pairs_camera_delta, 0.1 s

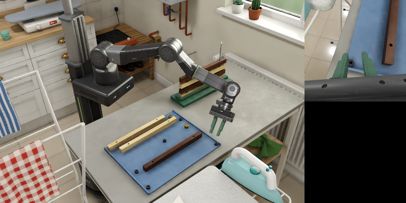R 305 149 1552, -36 93 3, -82 -33 48, 27. Base. Camera 1146, -4 -80 -60

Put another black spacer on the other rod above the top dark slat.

position x=+10 y=+25 z=+3 rotation rx=-0.5 ry=+1.0 rz=+0.4 | base forward=+0 left=+0 turn_left=+0.0
